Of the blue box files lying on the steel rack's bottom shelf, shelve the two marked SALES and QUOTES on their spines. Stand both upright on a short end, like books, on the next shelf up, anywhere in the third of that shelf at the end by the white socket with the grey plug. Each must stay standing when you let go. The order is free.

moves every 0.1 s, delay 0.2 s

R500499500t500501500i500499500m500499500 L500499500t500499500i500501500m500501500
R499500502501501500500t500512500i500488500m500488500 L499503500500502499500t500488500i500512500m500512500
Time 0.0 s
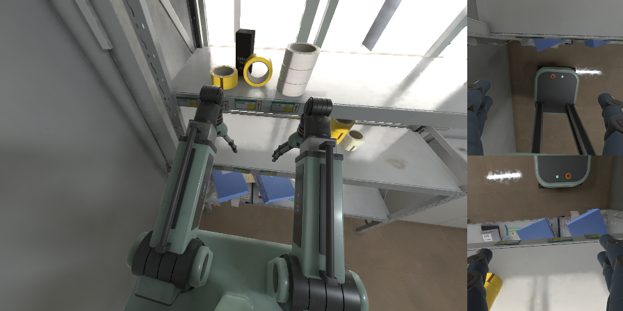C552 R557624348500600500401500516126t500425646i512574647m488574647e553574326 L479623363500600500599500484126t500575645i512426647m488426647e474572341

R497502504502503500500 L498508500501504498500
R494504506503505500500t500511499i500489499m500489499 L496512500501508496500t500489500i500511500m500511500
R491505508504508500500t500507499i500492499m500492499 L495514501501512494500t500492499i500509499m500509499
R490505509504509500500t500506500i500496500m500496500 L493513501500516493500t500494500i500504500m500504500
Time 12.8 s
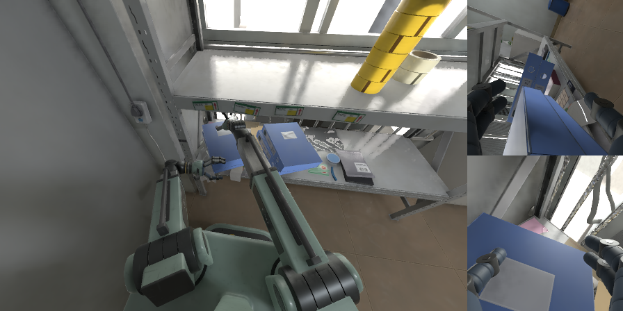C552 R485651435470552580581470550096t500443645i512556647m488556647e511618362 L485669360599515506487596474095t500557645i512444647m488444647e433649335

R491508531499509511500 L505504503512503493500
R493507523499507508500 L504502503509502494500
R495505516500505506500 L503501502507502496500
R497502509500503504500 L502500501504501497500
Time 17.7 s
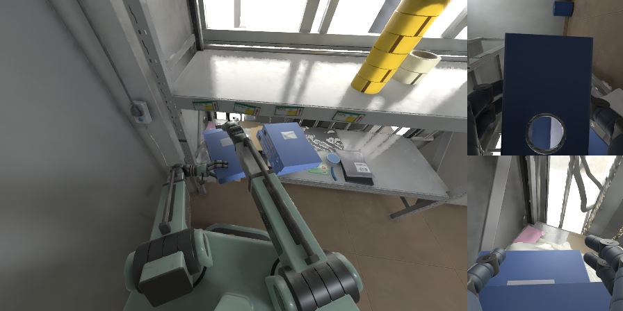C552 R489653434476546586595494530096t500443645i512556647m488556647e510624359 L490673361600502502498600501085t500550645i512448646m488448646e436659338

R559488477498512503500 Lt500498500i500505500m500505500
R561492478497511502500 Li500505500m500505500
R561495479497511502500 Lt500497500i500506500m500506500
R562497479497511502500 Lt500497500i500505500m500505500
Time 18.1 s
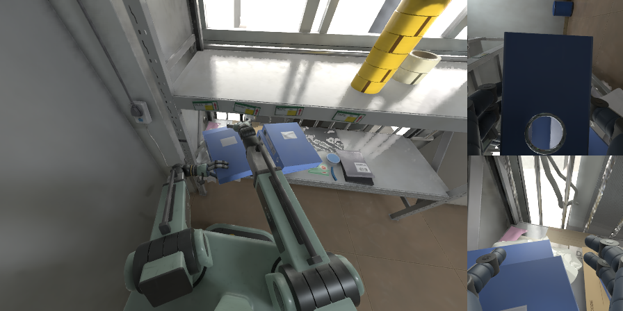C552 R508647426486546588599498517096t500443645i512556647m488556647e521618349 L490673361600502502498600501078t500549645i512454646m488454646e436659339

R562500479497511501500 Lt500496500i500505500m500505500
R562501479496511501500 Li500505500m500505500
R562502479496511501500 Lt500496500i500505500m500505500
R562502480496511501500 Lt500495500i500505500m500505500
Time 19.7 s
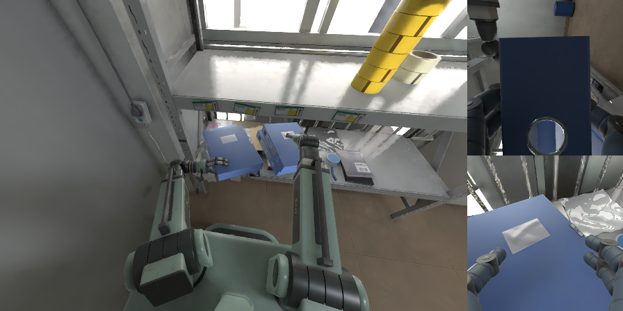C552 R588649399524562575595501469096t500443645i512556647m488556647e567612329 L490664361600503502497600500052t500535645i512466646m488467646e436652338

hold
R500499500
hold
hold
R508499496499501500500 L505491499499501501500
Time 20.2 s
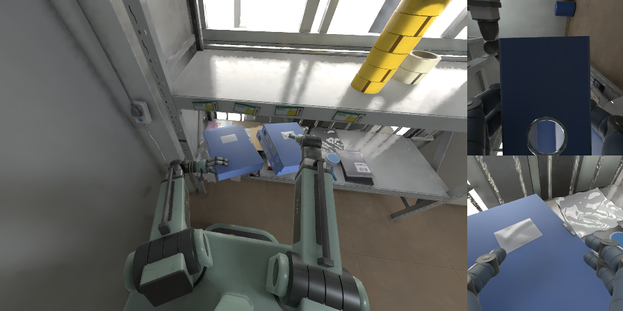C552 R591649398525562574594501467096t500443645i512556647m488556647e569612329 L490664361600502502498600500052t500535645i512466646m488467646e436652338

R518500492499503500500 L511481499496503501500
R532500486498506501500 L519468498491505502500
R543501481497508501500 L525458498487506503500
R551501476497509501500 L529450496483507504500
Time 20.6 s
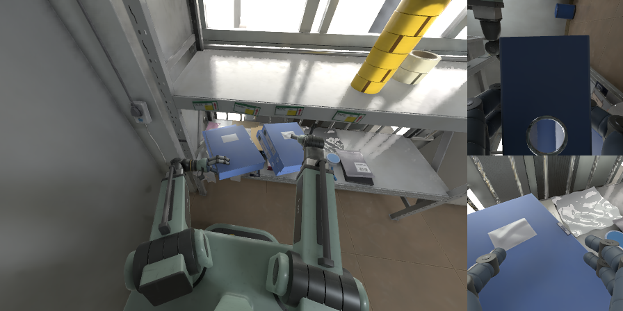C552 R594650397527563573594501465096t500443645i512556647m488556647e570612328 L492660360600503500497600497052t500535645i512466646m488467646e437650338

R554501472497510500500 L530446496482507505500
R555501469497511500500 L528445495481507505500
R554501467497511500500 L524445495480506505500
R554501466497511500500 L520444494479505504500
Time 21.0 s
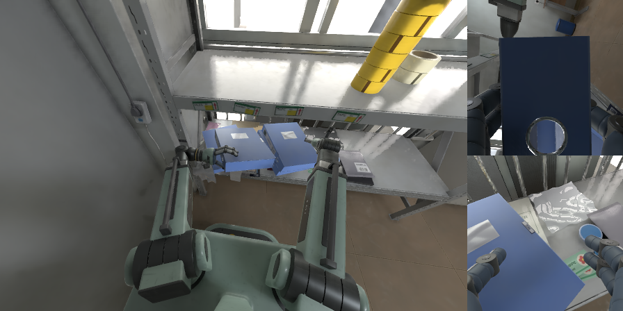C552 R612650388534565568589500455096t500443645i512556647m488556647e580611325 L502644359599508491490597476052t500535645i512466646m488467646e445635341

R553501465497511499500 L515443493479504503500
R552501463498511499500 L509441493479503502500
R550501462498511499500 L503439493479502500500
R549501460498510499500 L496437494480501498500
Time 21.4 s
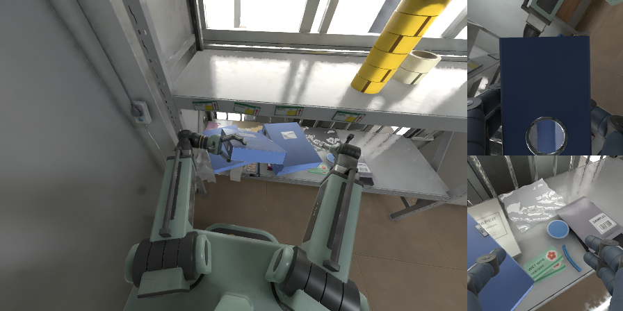C552 R632651376542567560583499444096t500443645i512556647m488556647e591610319 L509624357598510482482586453052t500535645i512466646m488467646e452618343

R548500459498510499500 L491437495480500496500
R547500457499511498500 L486437495481499496500
R546500457499511498500 L484438495481498495500
R545500455499511498500 L483438494481497495500
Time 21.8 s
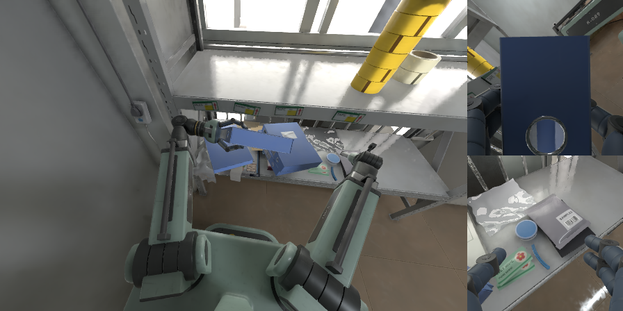C552 R649651362550568553575497434096t500443645i512556647m488556647e601610312 L508602355598504479483572433052t500535645i512466646m488467646e452604343

R544500455499510498500 L484438494480496495500
R543500454500510498500 L484437494480496494500
R542500453500511497500 L485437494481496493500
R540499454500511497500 L485437494482497492500
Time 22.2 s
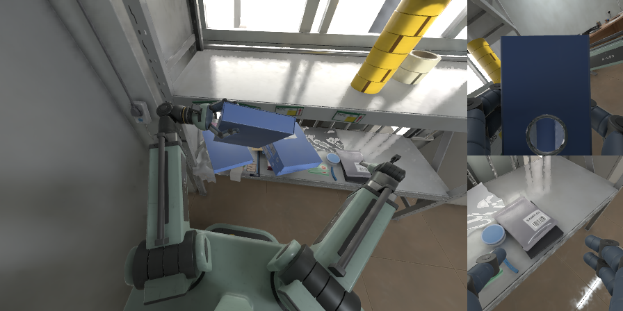C552 R666652346558567546566495425096t500443645i512556647m488556647e610611303 L502580353598495483489554417052t500535645i512466646m488467646e447591340

R536499457500510498500 L485438494483496491500
R531499462500508498500 L485438496483496489500
R526499468500507498500 L485438497484495487500
R520499476500505498500 L484438499485494485500
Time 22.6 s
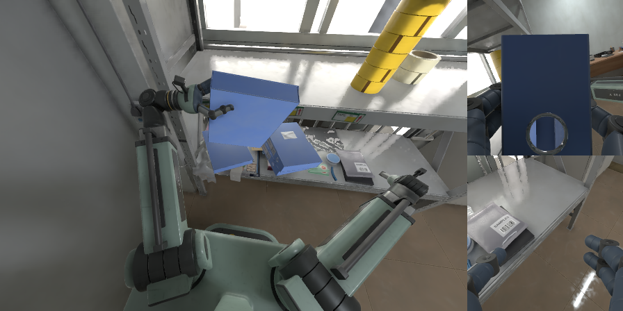C552 R680652331565566539556494418096t500443645i512556647m488556647e618612294 L497558351598484491497535406052t500535645i512466646m488467646e443579335

R515500483500504499500 L483439501485493485500
R509500490 L481441505486491485500
L481444509486489485500
L482449514488487486500
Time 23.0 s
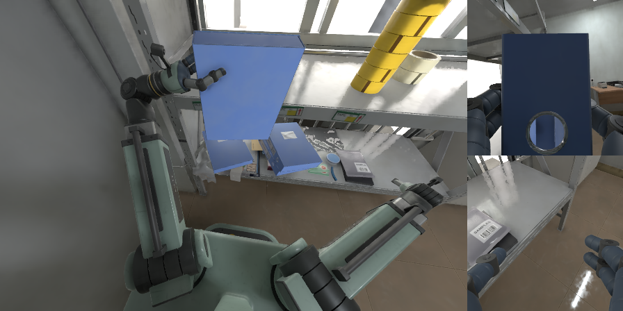C552 R687652322568564535551493414096t500443645i512556647m488556647e623612289 L491536351594467503509516402052t500535645i512466646m488467646e440570330

L485455519489485487500
L488462526490482490500
L490469531491480492500
L493476535493479495500
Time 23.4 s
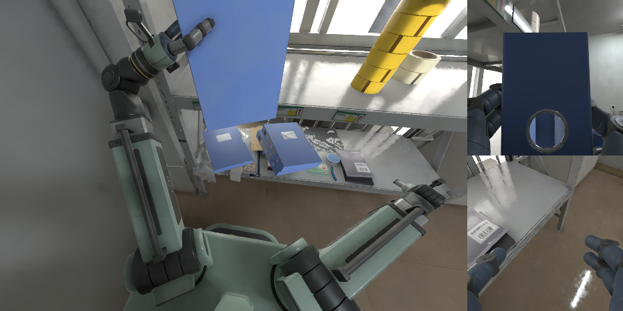C552 R688652322568564535551493414096t500443645i512556647m488556647e624612289 L485518357586455523526499403052t500535645i512466647m488467646e439561324

L495481537494478497500
L496486539495478499500
L497489540496478500500
L497491541498478501500
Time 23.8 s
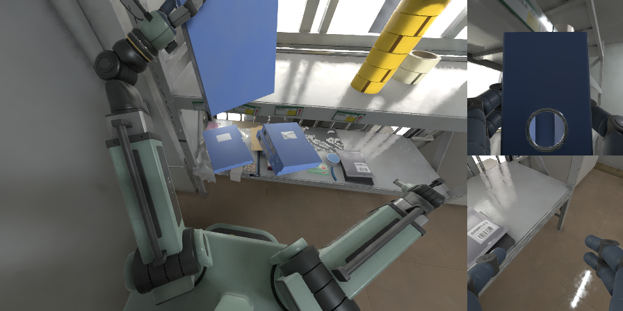C552 R688652322568564535551493414096t500443645i512556647m488556647e624612289 L482510370575454548549489414052t500535645i512466647m488467646e441555323

L497493540498477502500
L497494539499477504500
L497496539499477505500
L497497540500478505500
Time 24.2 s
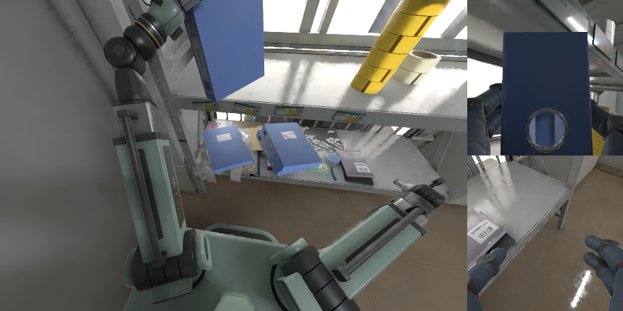C552 R688652322568564535551493414096t500443645i512556647m488556647e624612289 L480507384560457568571488430052t500535645i512466647m488467646e447550325

L497498540500478505500
L498499540501478506500
L500501539501478506500
L501503536501479507500
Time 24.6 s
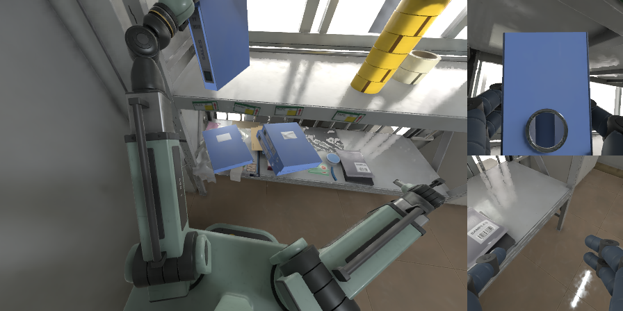C552 R688652322568564535551493414096t500443645i512556647m488556647e624612289 L478506399542461582587493452052t500535645i512466647m488467646e454547330

L502505533501481507500
L502505528501484507500
L502506523502487506500
L502505517502490505500
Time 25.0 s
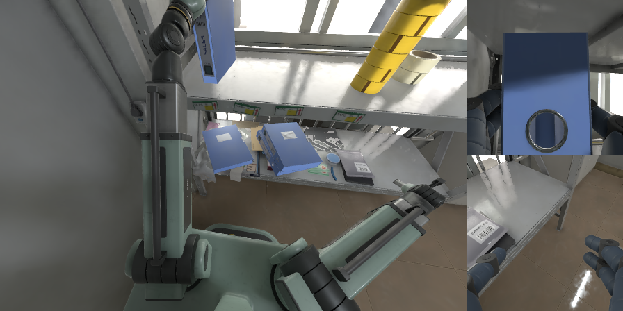C552 R688652322568564535551493414096t500443645i512556647m488556647e624612289 L478507410526463589596500472052t500535645i512466647m488467646e462546337

L501504512501493504500
L501502507
L500500503500498501500
hold
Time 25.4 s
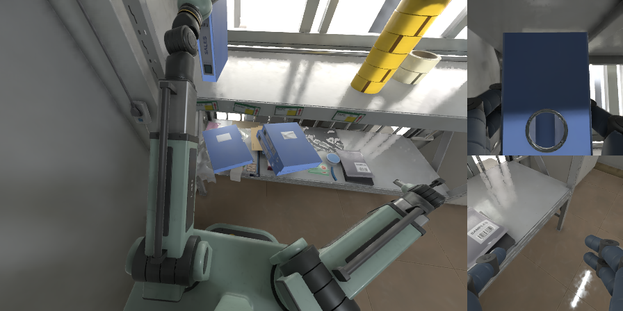C552 R688652322568564535551493414096t500443645i512556647m488556647e624612289 L478509417516463592599507486052t500535645i512466647m488467646e467547342

hold
hold
hold
L499499500
R499499500
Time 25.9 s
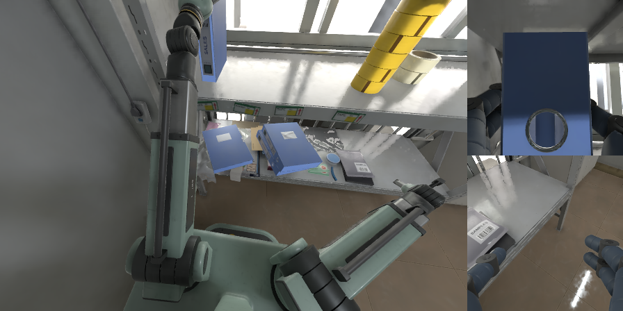C552 R688652322568564535551493414096t500443645i512556647m488556647e624612289 L479510418515463592599508487052t500535645i512466647m488467646e468547342

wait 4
L500501500
L500504500
L500506500
L500506500
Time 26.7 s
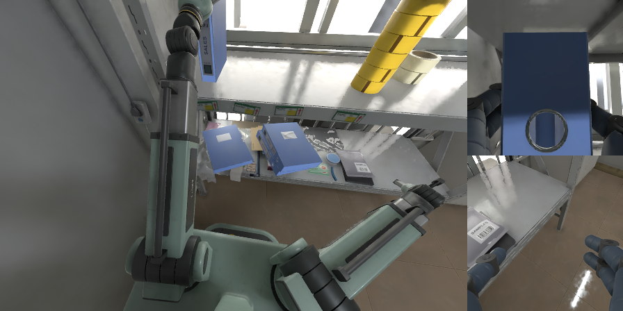C552 R687652322568564535551493414096t500443645i512556647m488556647e624612289 L478510418515463592599508487052t500535645i512466647m488467646e468547342

L500506500
L500506500
L500506500t500469490i500527492
L499505500
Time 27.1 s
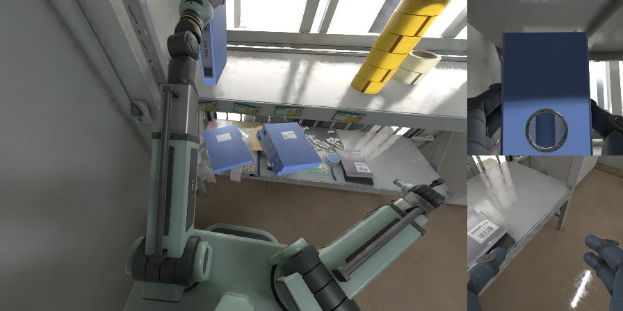C552 R687652322568564535551493414096t500443645i512556647m488556647e624612289 L478513418515463592599508487052t500535645i512466647m488467646e468550342

L499505500
L499506500
L500506501
L500499500
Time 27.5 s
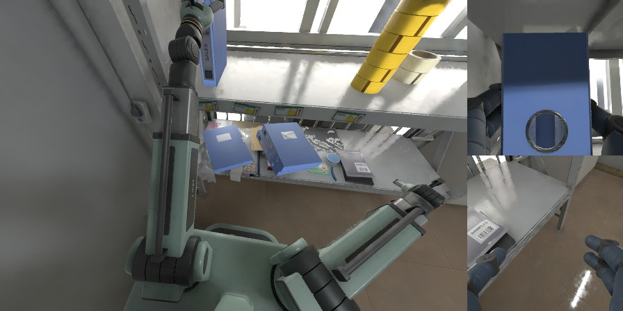C552 R687652322568564535551493414096t500443645i512556647m488556647e624612289 L478515417515463592599508487052t500535645i512466647m488467646e468552342

L500499501
hold
hold
hold
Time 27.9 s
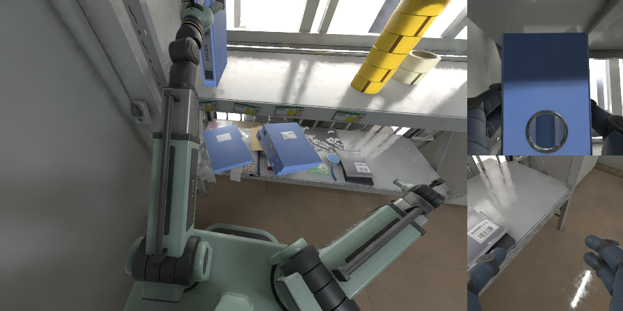C552 R687652322568564535551493414096t500443645i512556647m488556647e624613289 L478515418515463592599508487052t500535645i512466647m488467646e468552342

L500499500
L500499500500500500500t500472492i500525493m500522494
Lt500487498i500511498m500510498
Lt500501500i500499500m500499500
Lt500502500i500497500m500498500
Lt500504500i500496500m500496500
Lt500512500i500487500m500486500
Lt500523500i500479500m500476500
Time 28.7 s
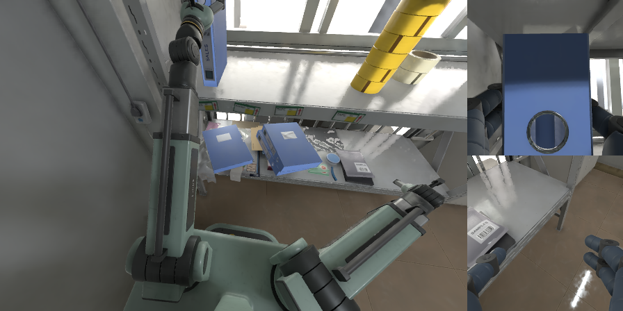C552 R687652322568564535551493414096t500443645i512556647m488556647e624612289 L478515418515463592599508487056t500538645i512463647m488465646e468552342

Lt500517500i500483500m500481500
Lm500490500
hold
hold
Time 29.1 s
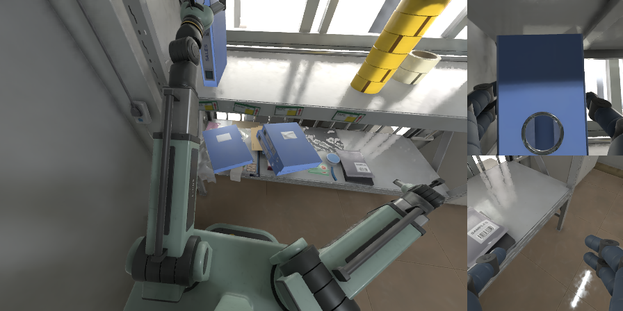C552 R687652322568564535551493414096t500443645i512556647m488556647e624612289 L478515418515463592599508487095t500557645i512445647m488445647e468552342

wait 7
L499500501
hold
hold
hold
R497500503499497499500t500493500i500507500m500507500 L498503491
R494500507498494499500t500482500i500514501m500514501 L496507481
R489501512497490498500 L494513467
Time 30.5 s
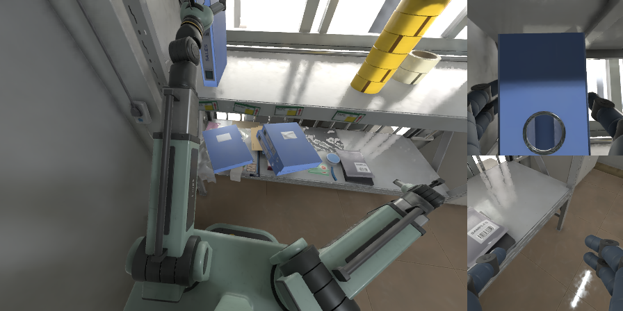C552 R687652322568564535551493414096t500443645i512556647m488556647e624612289 L478515418515463592599508487096t500557645i512444647m488444647e468552342

R486502516496486498500i500512500m500512500 L492516458500500501500
R484503518495484497500i500506499m500506499 L491513459499501506500
R483503520494483496500 L492508466499504511500
R482503520494482496500 L496501474500507516500
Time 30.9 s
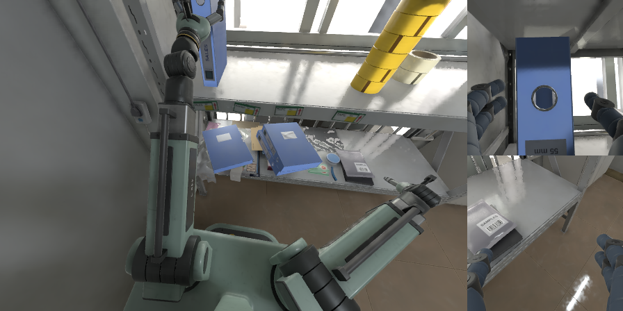C552 R684652325565564540559489420126t500426645i512571647m488571647e622613289 L477519408515463592599508487096t500557645i512444647m488444647e466556332

R481503520495482496500 L500497478502509518500
R481503520495482497500 L506495479504511519500
R480503520495482496500 L510495479506512519500
R480504519495482496500 L516498480507513518500
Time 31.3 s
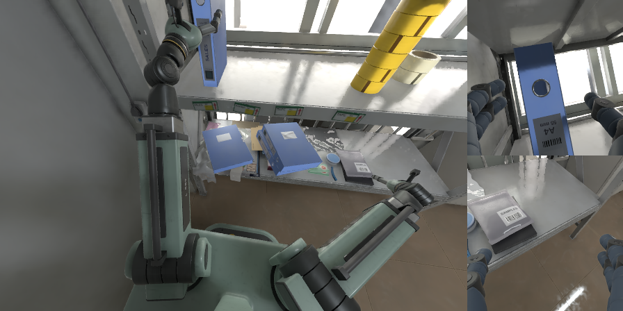C552 R677654333558564550576480438126t500425645i512574646m488574646e620614290 L476521396529467590594526479096t500557645i512444647m488444647e460557323

R480504519495482496500 L521501482508514517500
R480504519495482496500 L526505484508515515500
R480504518495482496500 L531509485509516514500
R479504517496482496500 L535514487509516513500
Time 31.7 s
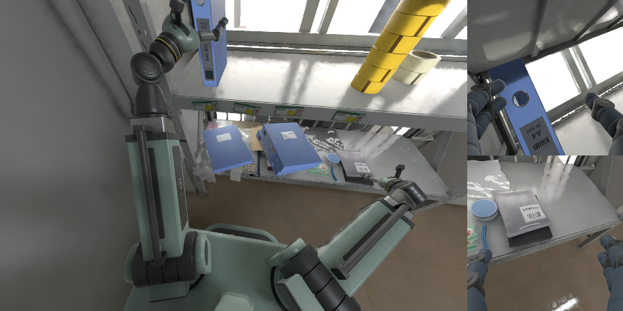C552 R670656340550565557586472457126t500425645i512574646m488574646e618615292 L482520389549469581582548468096t500557645i512444647m488444647e455556321

R478504517496482496500 L540518488509517513500
R478504517496482496500 L543522488510517512500
R477504517496481496500 L546526488510517511500
R477504516496482495500 L548529488510517510500
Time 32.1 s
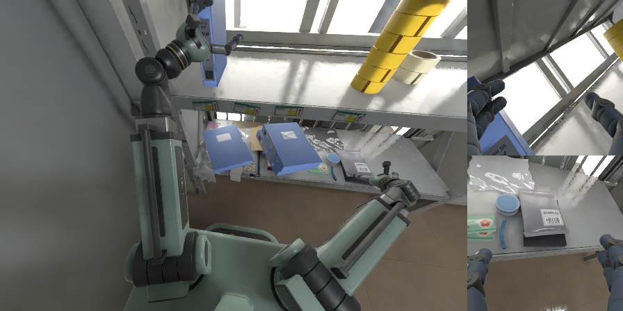C552 R662657346540566564591466478126t500425645i512574646m488574646e617616293 L496526384569471566566564460096t500557645i512444647m488444647e455559324

R477504515496482495500 L550532487510517510500
R477504514496482495500 L550534486510517509500
R476504514497482495500 L549536485510517508500
R476503513497482495500 L548537484510516508500
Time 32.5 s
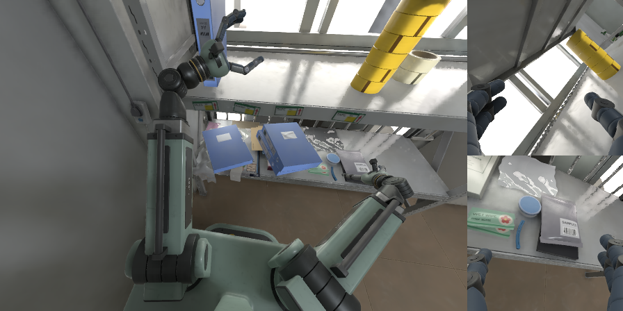C552 R654659352529567568591460501126t500425645i512574646m488574646e615617296 L513536379584473547548576457096t500557645i512444647m488444647e461565329

R475503513497482495500 L546539483510515508500
R475504512497482494500 L544540481510514508500
R474504512497482494500 L542541481510513507500
R474504511497482494500 L541543480510513507500
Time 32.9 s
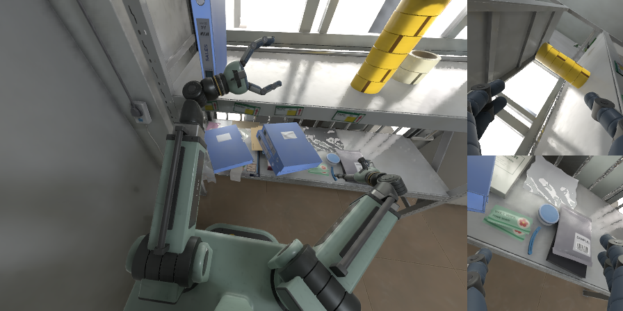C552 R645661357518569570586454522126t500425645i512574646m488574646e614617298 L531550373593477527533585460096t500557645i512444647m488444647e470574334

R473504511497482495500 L539545480510512507500
R473504510498482495500 L537547480509512507500
R473504510498482495500 L535548480509511507500
R473504510498482494500 L532550481509510507500
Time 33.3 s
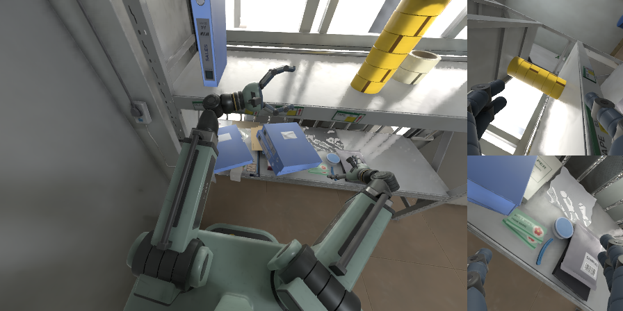C552 R635662360508570571575449542126t500425645i512574646m488574646e611618301 L545566366598483510520592467096t500557645i512444647m488444647e479583337

R473504509498482494500 L530552482508509506500
R473504509498482494500 L527554483507508506500
R473504509498482494500 L525556485507506505500
R474504509498482494500 L523558487506505505500
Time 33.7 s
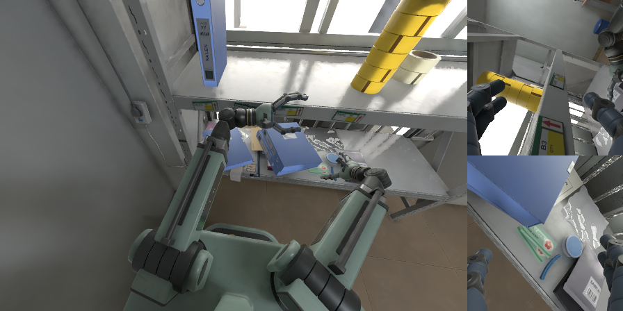C552 R625664364498572570561445558126t500425645i512574646m488574646e609619304 L557584359599489497509596475096t500557645i512444647m488444647e487594338

R474504508498482494500 L520559490506503505500
R475504508498482494500 L517560492505502505500
R475504508498482494500 L515561494505501505500
R476504508499482494500 L513562495504499505500
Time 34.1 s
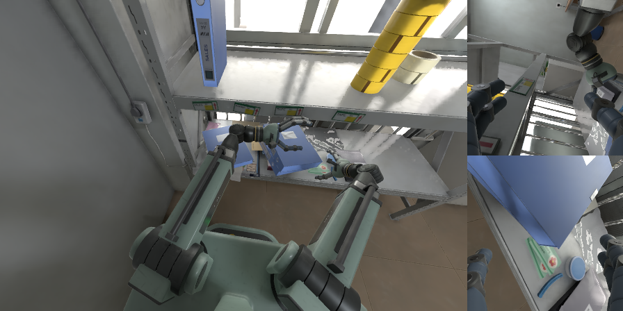C552 R616666366488574566542443571126t500425645i512574646m488574646e606619307 L565605354599496491503598482096t500557645i512444647m488444647e494607337

R477504508499482494500 L511562496504498505500
R478504508499482494500 L508562497504497505500
R480504508499482494500 L507563498504496505500
R482504509499482494500 L506563500504495506500
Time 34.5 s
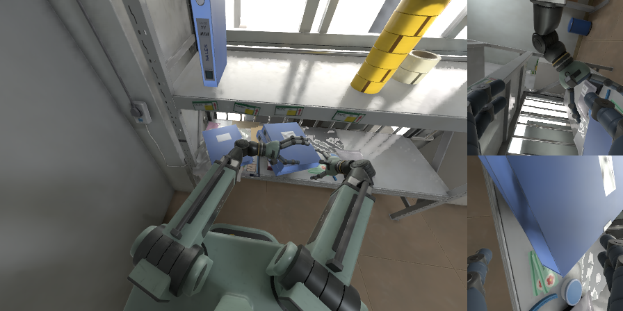C552 R607668369480576562521442579126t500425645i512574646m488574646e603619312 L570627353600501491498599487096t500557645i512444647m488444647e498622336

R484503509499482493500 L505563501504493506500
R485503510499482493500 L504563504504492506500
R486503510499482493500 L505562507505490505500
R488503510499483494500 L507558512506488505500
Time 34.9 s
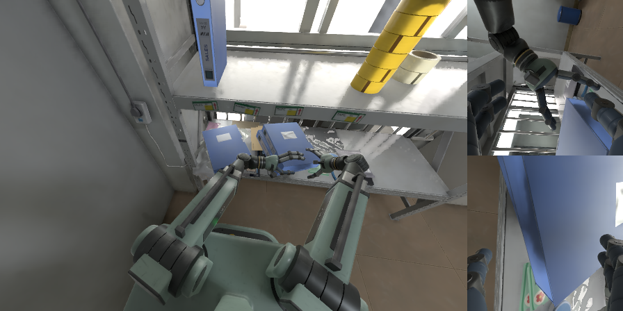C552 R601669372473579555498442581126t500425645i512574646m488574646e602619317 L572650353600507498493599491096t500557645i512444647m488444647e500636333

R491503510499484494500 L508551516507486504500
R493502509499485494500 L509538518507487503500
R495502508500487495500 L510525517507488502500
R497501506500490496500 L509512515506490501500
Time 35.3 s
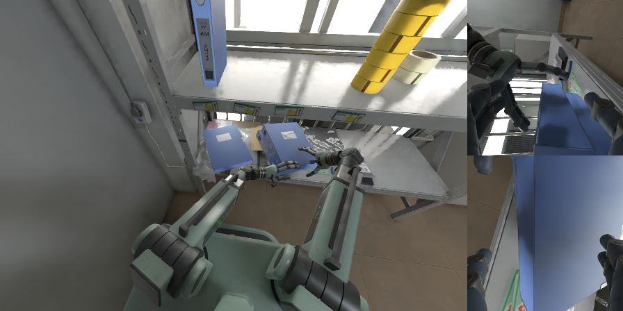C552 R597671375469582549477444580126t500425645i512574646m488574646e601619324 L574670358598512513489599497096t500557645i512444647m488444647e502651330

R498500505500493497500 L507505511504492500500
R499500503 L504501507
L502500503501498500500
L500499501
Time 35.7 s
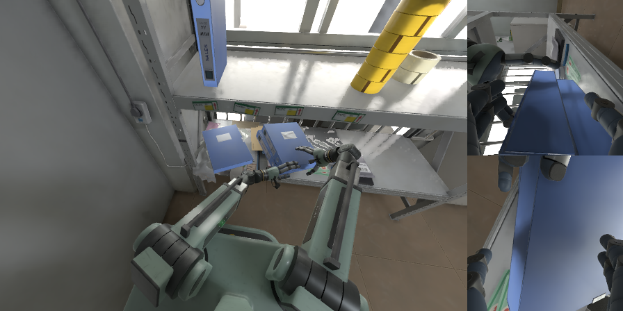C552 R595671377467583545465445576126t500425645i512574646m488574646e602619329 L577675363596511525488599503096t500557645i512444647m488444647e506656329

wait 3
L500499500
L500498500
hold
hold
L500499500
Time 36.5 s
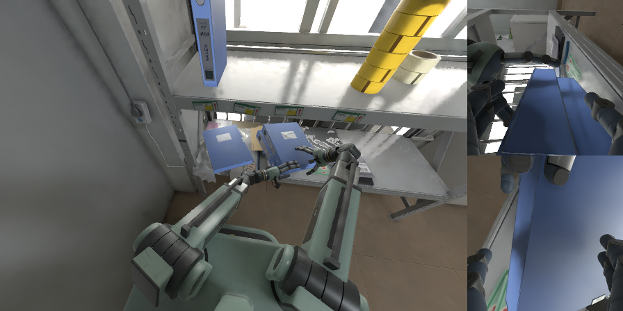C552 R595672377467583544465445576126t500425645i512574646m488574646e602619329 L578675363596511526488599503096t500557645i512444647m488444647e507656329

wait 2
R499500500
R499502500
R499505500
R499506501
R499506501
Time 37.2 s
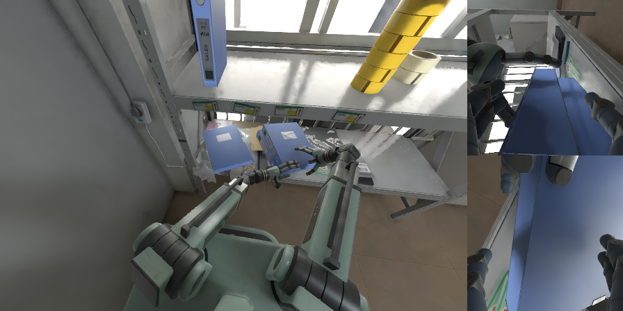C552 R595672377467583544465445576126t500425645i512574646m488574646e601619329 L578675363596511526488599503096t500557645i512444647m488444647e507656329

R499506501
R499506500 L500499500
R499506500
R499507500
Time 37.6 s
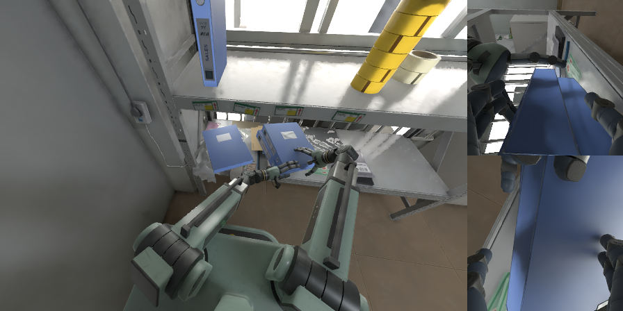C552 R595675378467583545465445576126t500425645i512574646m488574646e601621330 L578675363596511526488599503096t500557645i512444647m488444647e507656329

R500499500i500498501
Rm500497502
Ri500496502m500496502
Ri500496502
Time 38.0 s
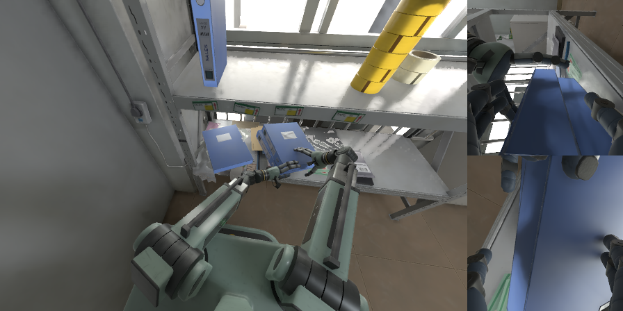C551 R595675378467583545465444575126t500425645i512576645m488576645e601623329 L578675363596511526488599503096t500557645i512444647m488444647e507656329

Rm500497501
Ri500496502m500497501
R499500500m500497501
R499502500
R499503499m500497501
R500503496i500496501
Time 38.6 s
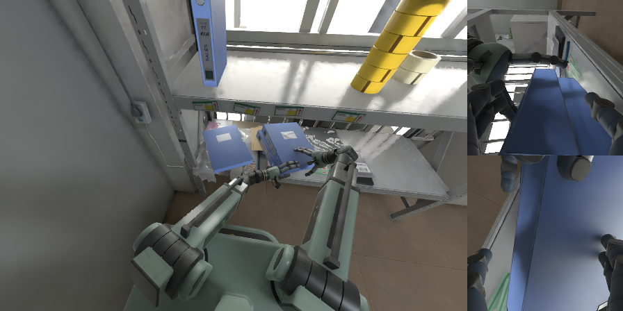C552 R595675378467583545465445576126t500425645i512575647m488575646e601622330 L578675363596511526488599503096t500557645i512444647m488444647e507656329

R501502491
R503502484i500494502m500495502
R505503477
R507503471i500493502
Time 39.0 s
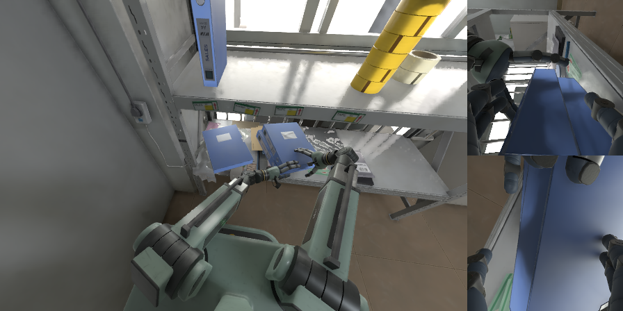C552 R595675376467583545465445575126t500425645i512576646m488576646e601622328 L578675363596511526488599503096t500557645i512444647m488444647e507656329

R507503469
R506503471i500493503m500494503
R505503474i500493503m500493503
R504503479i500492503
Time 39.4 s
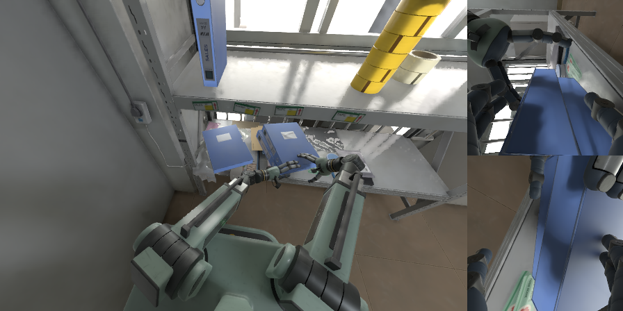C552 R598676367467583545465444575126t500425645i512575646m488576646e602623320 L578675363596511526488599503096t500557645i512444647m488444647e507656329

R503503484m500492503
R502502490i500491504
Rm500491503
Ri500490504
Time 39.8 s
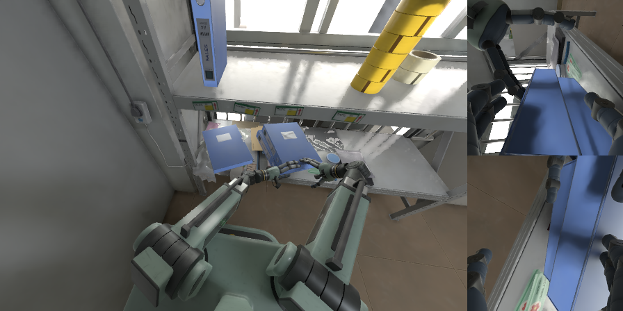C552 R599676360467582546465444575126t500425645i512576646m488576646e603623314 L578675363596511526488599503096t500557645i512444647m488444647e507656329

Rm500491503
Rm500491503
Ri500489503m500491503
R500498500500500500500t500506500i500487501m500488501
R501491499498500499500t500512500i500486500m500486500
R502485499497501500500t500512500i500487500
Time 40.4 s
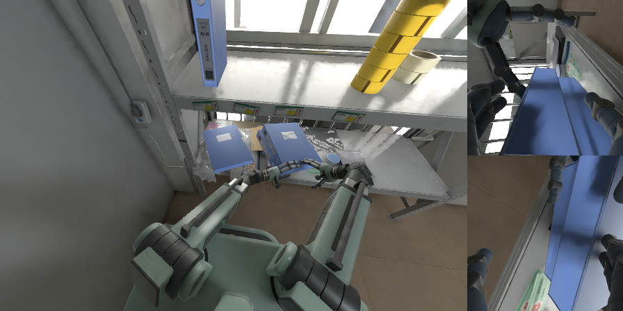C552 R599676359467582546465444575126t500425645i512575646m488575646e603623313 L578675363596511526488599503096t500557645i512444647m488444647e507656329

R503481500497505504500t500510500i500503500m500504500
R502478503497510509500t500507500
R502476507497514512500t500502501i500496501m500495501
R501475511497516514500t500506503i500481502m500481502
